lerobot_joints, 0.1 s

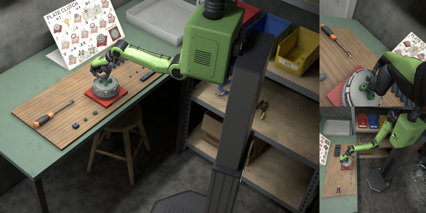R joints 17 2 80 -60 3, 585 -175 964, 0 0 -100, 100 -6 0, 2, tips 18 34 106, 19 57 108, 7 45 70, -10 42 62. Torso joints 928. Base. Camera -224 1238 2317, 24 -68 -69, -93 -37 4
{"j1.pos": 16.6, "j2.pos": 2.0, "j3.pos": 80.4, "j4.pos": -60.3, "j5.pos": 3.3, "grip.pos": 2, "thumb_x.pos": 17.7, "thumb_y.pos": 33.8, "thumb_z.pos": 106.1, "index_x.pos": 18.6, "index_y.pos": 56.6, "index_z.pos": 107.9, "middle_x.pos": 6.6, "middle_y.pos": 44.6, "middle_z.pos": 69.9, "ring_x.pos": -10.0, "ring_y.pos": 41.5, "ring_z.pos": 61.7, "t1.pos": 928.2, "forward.pos": 0.0, "left.pos": 0.0, "turn_left.pos": 0.0}

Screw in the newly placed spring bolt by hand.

{"j1.pos": 16.7, "j2.pos": 2.0, "j3.pos": 80.3, "j4.pos": -60.2, "j5.pos": 3.4, "grip.pos": 5, "thumb_x.pos": 13.0, "thumb_y.pos": 33.0, "thumb_z.pos": 106.1, "index_x.pos": 22.6, "index_y.pos": 58.4, "index_z.pos": 107.8, "middle_x.pos": 6.6, "middle_y.pos": 44.6, "middle_z.pos": 69.1, "ring_x.pos": -10.0, "ring_y.pos": 41.5, "ring_z.pos": 61.8, "t1.pos": 928.2, "forward.pos": 0.0, "left.pos": 0.0, "turn_left.pos": 0.0}
